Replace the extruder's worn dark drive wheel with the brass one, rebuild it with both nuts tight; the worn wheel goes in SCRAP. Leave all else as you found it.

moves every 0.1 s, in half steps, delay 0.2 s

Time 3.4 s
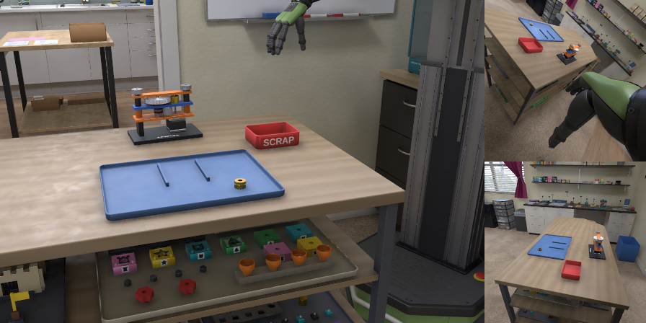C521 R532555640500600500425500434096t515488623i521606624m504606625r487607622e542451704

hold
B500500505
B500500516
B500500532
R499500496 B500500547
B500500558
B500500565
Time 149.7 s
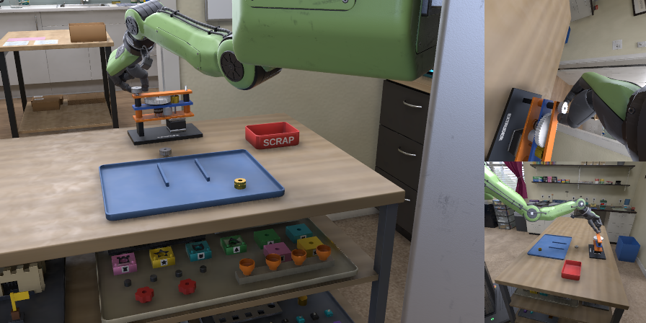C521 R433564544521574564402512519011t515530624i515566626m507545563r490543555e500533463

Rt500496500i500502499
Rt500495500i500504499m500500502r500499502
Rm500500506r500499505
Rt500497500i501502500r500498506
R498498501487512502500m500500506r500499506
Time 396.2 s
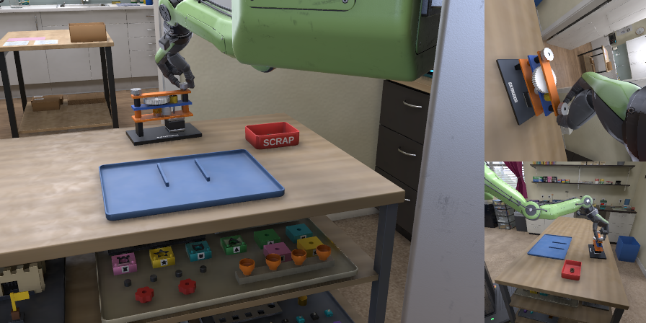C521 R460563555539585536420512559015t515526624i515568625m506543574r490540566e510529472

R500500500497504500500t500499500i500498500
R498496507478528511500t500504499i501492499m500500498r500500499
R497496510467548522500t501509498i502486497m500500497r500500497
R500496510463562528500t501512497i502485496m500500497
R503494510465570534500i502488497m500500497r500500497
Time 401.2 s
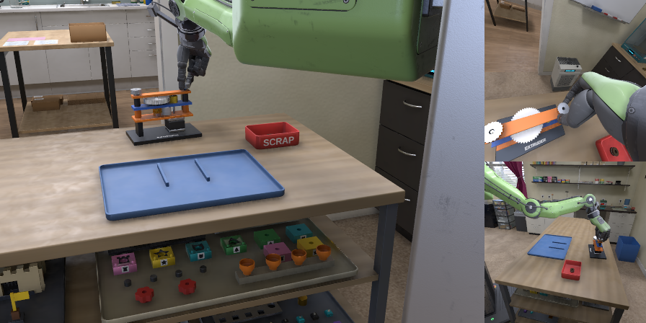C521 R461564555473596499536511593012t515529624i515566625m506545564r490542557e510524476

R503500498510518520500t499500500i500501500r500499500
R497500502498494494500t499498500i500502500r500499501
R492498506485468466500t499497500i500503500
R489496508478444451500t500497500i500504500
R488498507483426448500i500501500
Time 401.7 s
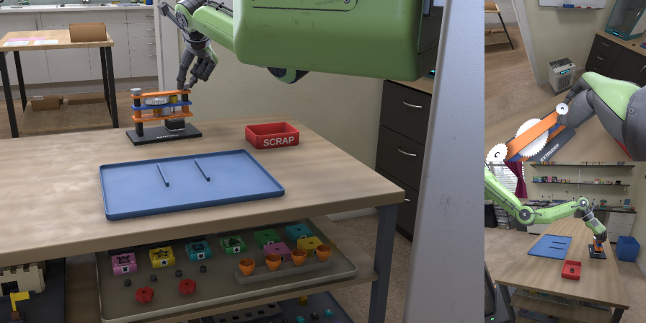C521 R461564555460591510548511587015t515526624i515567625m506545564r490542557e518532472

R490498503490414450500t500497500i500501500m500500502r500500501
R492498499497404450500m500499505r500499505
R491498494508400451500i500502501m500500506r500499505
R490502493517402452500m500500506r500499505
R493502490525406454500t501506500i500497500m500500506r500499505
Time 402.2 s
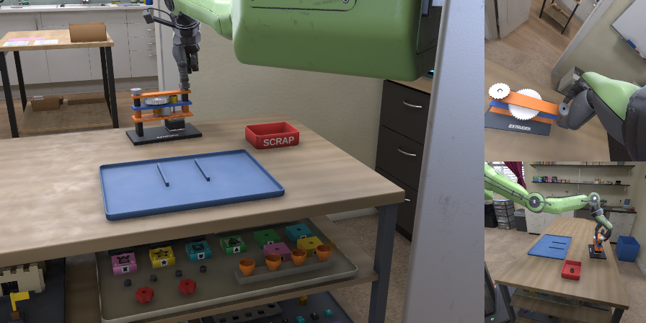C521 R460564555511599491479512597019t515523624i515570625m506544567r490541560e505517477

R496504488534412455500i500495500
R498506487538420461500i499495500
R499506488543430468500i499500500
R500504490535450476500t500504499i501495499
R501502494519476488500t501509497i502490497m500500497r500500497
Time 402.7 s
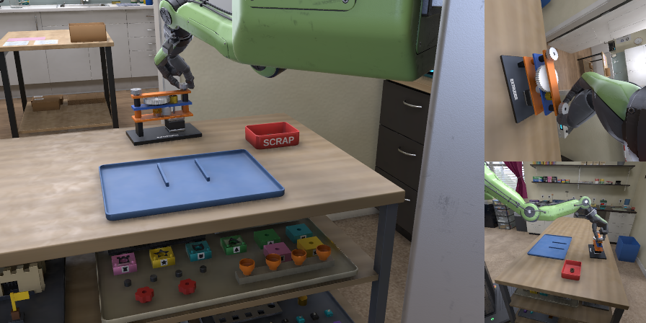C521 R460564555539582542417511554013t515528624i515568626m506544574r490540566e510529472

R500500500498502501500t501512496i502486496
R499498506478528511500m500500497r500500497
R499496508466548521500t500511497i501486496m500500497r500500497
R500494510462562529500i502487497m500500497
R503494510465570534500t501512497m500500497r500500497
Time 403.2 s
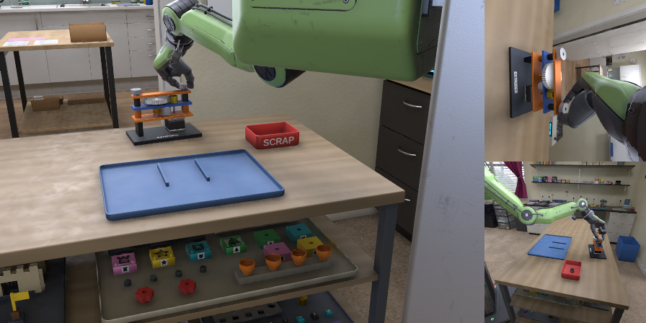C521 R460564555539583540418512556010t516530623i515566625m506544570r490540562e511530471

R506496511470576537500i502488497m500500497r500501497
R507496510476582541500
R509496506481586542500m500500497r500501497
R511498504490588543500
R511498502497588542500m500500497r500501498
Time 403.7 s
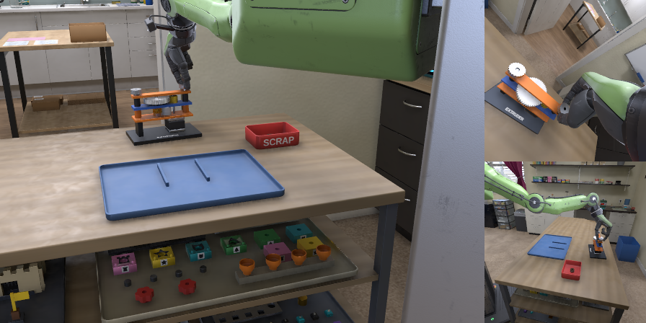C521 R460564555515599492473511596010t515530624i516566625m507544566r490541558e504517477

R512498499502582543500
R512500496510576543500
R511502494515566544500
R510502493518552544500
R508502494516534535500t501507498i501495498
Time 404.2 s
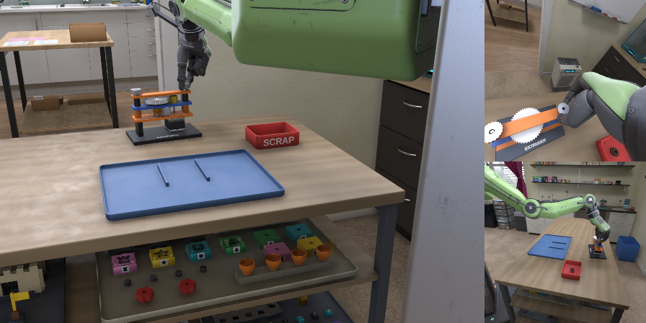C521 R461564555473596499536511593011t515529624i516565625m507544563r490542556e511524476

R505500496509516518500t500501500i500501500
R498498501498494494500t500499500i500502500
R492498506483468468500t500498500i500503501
R489498508478444451500t500497499i500504500
R488498507483426448500i500503500
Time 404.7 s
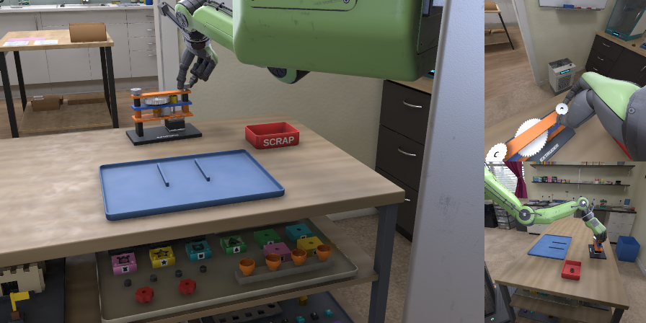C521 R461564555465593506544511589015t516526624i516567625m507544563r490542556e515529474

R490498503490414450500i500501500
R490496500498406451500t500498500i500501500m500499505r500499504
R491498494508402451500t500498501m500499507r500499505
R491502492517402452500i499501500m500500508r500499505
R491504492525406454500t499504500i499497500m500501507r500499507
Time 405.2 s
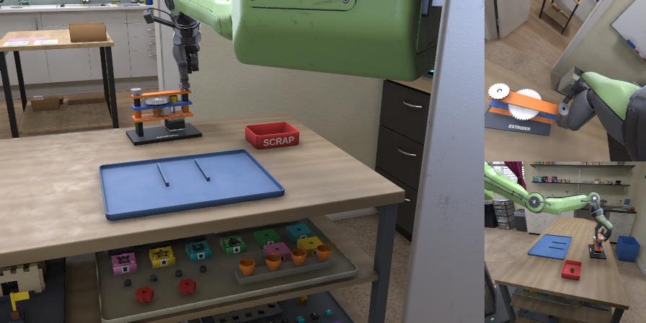C521 R460563556511599491479511597018t515524624i516570625m507543566r490542558e505518477

R494504489532412456500t500505500
R498504487538420461500t500505500i500496500
R500506487543430468500t500504500i500496500
R502506489535450476500t500499500i500499500
R501502494519474488500t500503499i501495499m500500499r500500499
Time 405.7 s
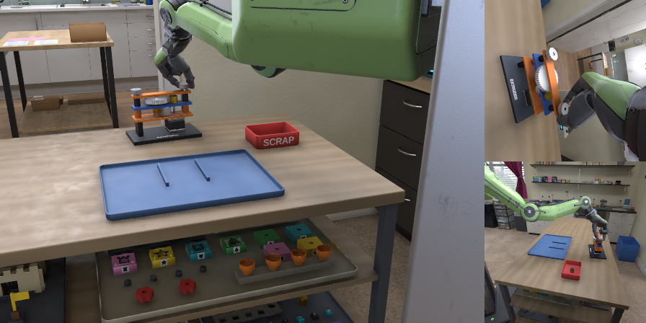C521 R460564555539582542417511554014t515527624i515568625m507544574r490540566e510529472

R499500498506492495500t501508498i502490498m500500497r500500497
Rt501513497i502486496
Rm500500497r500500497
Rt501512497i502486496m500500497r500500497
Rm500500497
R500498500492512506500m500500497r500500497
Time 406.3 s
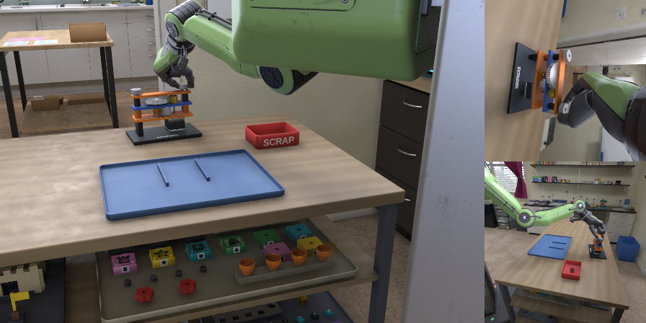C521 R460564555536572559409512540010t515530624i515566625m507544571r490540563e517536468

R499498506477530512500m500500497r500501497
R499496508466548521500
R500496510463560528500m500500497r500501497
R504496512465570534500
R506496511469578538500
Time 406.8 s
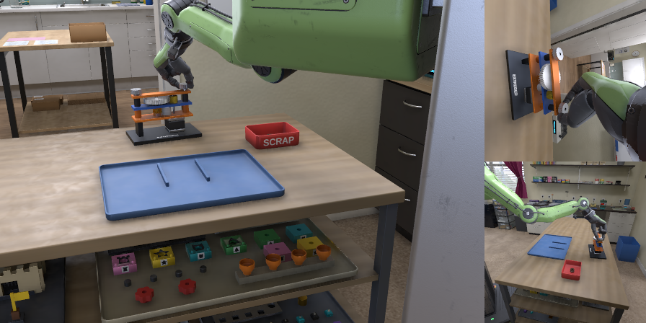C521 R460564555539586534421511561010t515530624i515566625m507544566r490541558e508527473

R507498510476582541500t502513496m500501498r500501499
R510498507482586543500
R511498504490588543500
R511500502497588542500
R512500499502582543500
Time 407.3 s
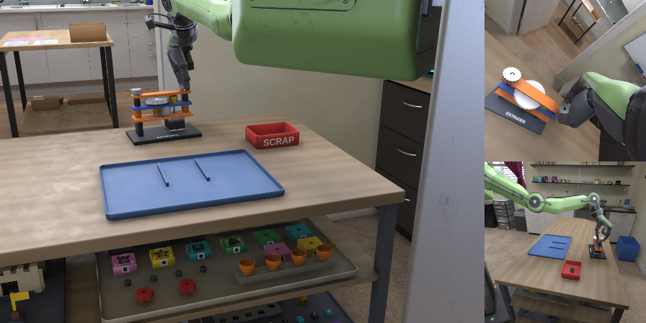C521 R460564556515599493473511596011t515530624i516565625m507545563r490543556e505517477

R512500496510576543500
R511502494515566544500
R510502493518552544500
R508502494515534534500t501507498i501494499
R503500498509516518500t500501500i500501500
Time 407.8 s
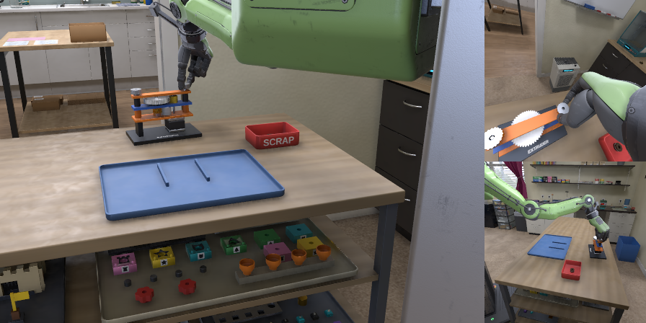C521 R461564555469595503541511591011t515529624i516565625m507545563r490543556e514527474

R498500501498494494500t500499500i500502500
R492498506483468468500t500498500i500503500
R489496508478444451500t500497500i500504500
R488496507483426448500i500503500
R490498503490414450500t500497500m500500501
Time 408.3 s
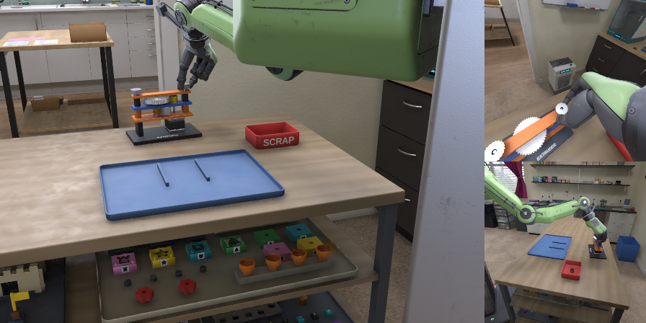C521 R462564555465593506545511589015t516526624i516567625m507545563r490543556e515529474

R490498500498406451500i499501500m500499505r500498505
R489498496508400451500t499498500i499501500m500498507r500499505
R490500493517400452500m499498508r500499505
R493502490525406454500t500506500i500497500m499500507r500499507
R496506488534412455500t500506500
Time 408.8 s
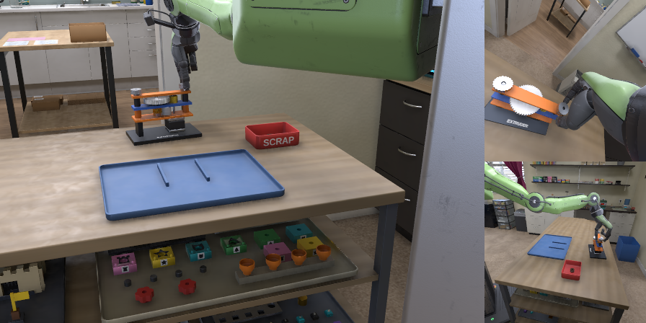C521 R460563555521598497462511592020t515522624i515570625m507543568r490541560e505519476

R498506487538420461500i500496500
R500506487543430468500i500501500r500500501
R502504489535450476500t500503499i500496499r500500499
R501502494519476488500t500508498i501491498m500500497r500500497
R498500501498502501500t501513496i502486496
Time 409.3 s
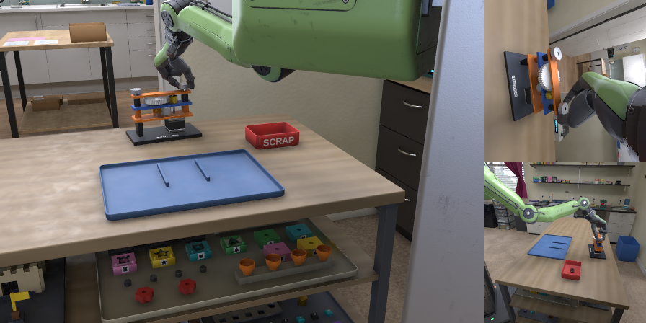C521 R460564555538579548414511549013t515528624i515569625m506544574r490540566e514533470

R499498506478528511500t501511497m500500497r500500497
R499496508466548521500t501511497i502487497m500500497r500500497
R500496510462562529500m500500497
R503494510465570534500m500500497r500500497
R506496511470576537500m500500497
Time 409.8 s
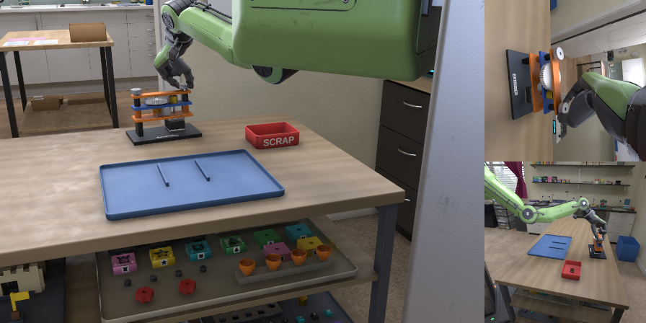C521 R460564555539583540418512556010t515531624i516567625m506544570r490540562e511530471

R507498510476582541500i501488497m500500497r500501497
R509498508481586542500
R511498504490588543500t502513496i501489497m500500497r500501498
R511498502497588542500
R512500499502584543500m500501498r500501498
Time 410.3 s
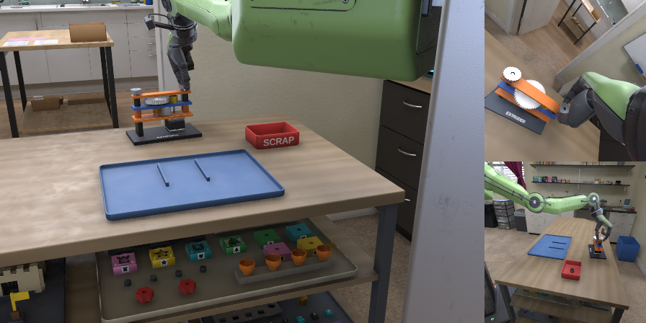C521 R460564555510599490480512597010t515530624i516566625m506544565r490541558e505518477

R512500496510576543500
R511502494515566544500
R511502494518552544500
R508502494516534535500t501507498i501495499
R505500496510516520500t500501500i500501500
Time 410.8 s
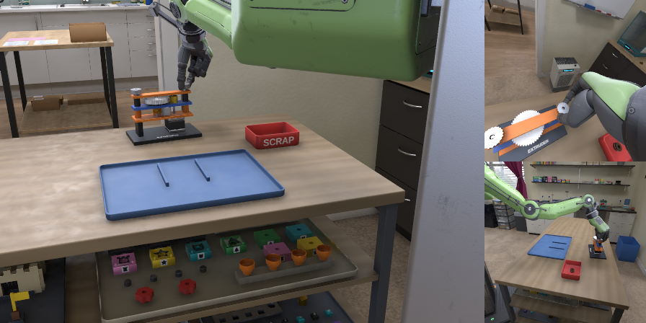C521 R461564555469595502541511591011t516529624i516566625m506545563r490542556e513527474

R500498503498494494500t500499500i500502500
R493498508483468468500t500498500i500503500
R489498508478444451500t500498499i500504500
R488498507483426448500i500501500
R490496503490414450500
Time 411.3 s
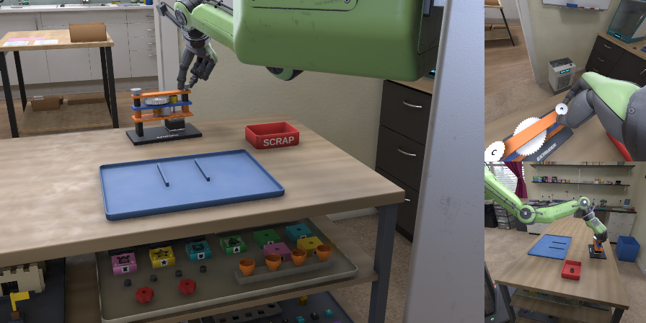C521 R461564555469595502540511591016t516526624i516568625m506545563r490542556e512525475

R490496500498404451500t500499500m500500501r500500501
R489498496508400451500t499498500i499501500m500499505r500499505
R490502493517402452500t499498501i499502501m500500506
R493504490525406454500t499503501i499498501m500499510r500498509
R496504488532412456500
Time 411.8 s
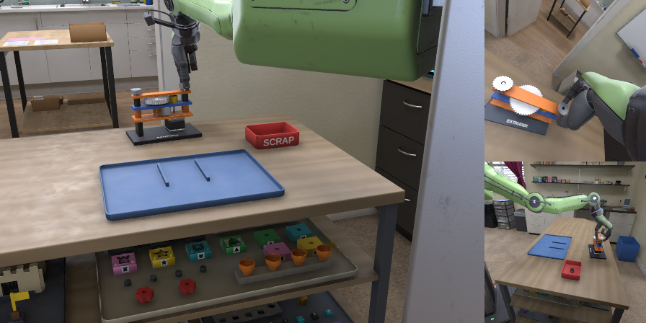C521 R460563555517598494470511595017t516524624i516569625m506544564r490542557e505518477

R498504487538420461500t500505500i500494500
R500506487543430468500t500502499i500497499
R502506489535448476500t501505499i501492498m500500499r500501499
R502502493519474488500t501510497i502487496m500500497r500500497
R500500497t501512497i502484496r500500497
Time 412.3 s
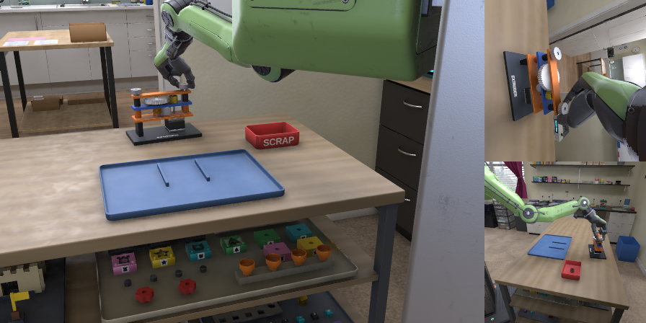C521 R460564555538579548414511550013t515528624i515568626m506543574r490540566e514533470

Rm500500497r500500497
Rt501511497i503484496m500500497r500500497
Rm500500497r500500497
Rm500500497r500500497
R501498502491512504500m500500497r500501497
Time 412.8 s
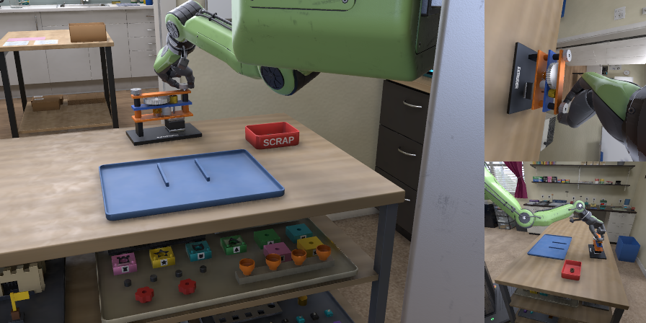C521 R460564555535572559409512540010t515531624i515567626m506543570r490540562e517536468

R499498506477530512500
R499498508466550521500m500500497r500501498
R500496510460562527500
R503496510462570533500
R506498511468578537500i501486496m500501498r500501499
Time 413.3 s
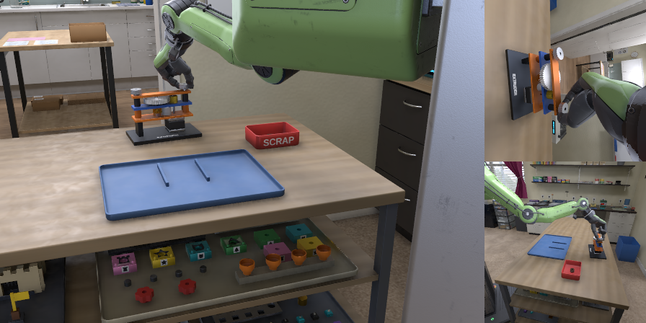C521 R460564555539585535421511561010t515530624i516566626m506543565r490541558e508527473

R509498508476582541500
R509498506484586542500
R511498504490588543500
R511500502495588544500
R512500499502582543500
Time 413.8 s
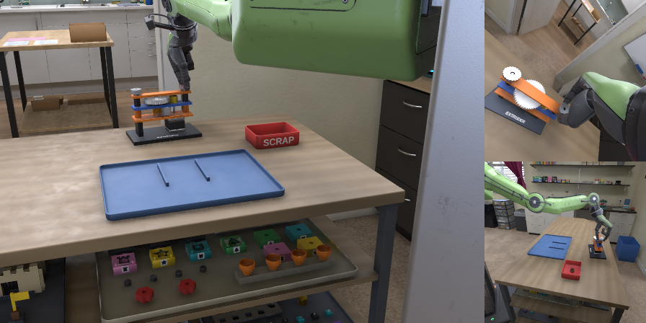C521 R460564556510599491481511597011t515529624i515565625m506544563r490542556e505518477

R512500496510576543500
R511502494515566544500
R510502493518552544500
R506502495516536535500t501507498i501494498
R502502499510518520500t501500500i500501500
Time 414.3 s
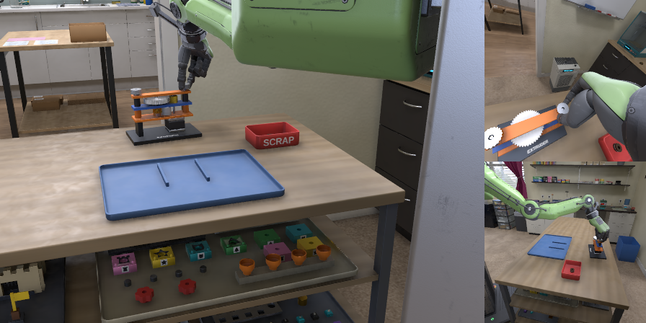C521 R461564555466594506544511589011t515529624i515564625m506544563r490542556e517530473

R497500502498494494500t501499500i500503500
R490496507483468468500t501498500i500504501
R487496510478444451500t501497500i500505501
R488498507483424448500t501496500i500505500m500499503r500499502
R490498503490414450500t500497500m500499506r500499505
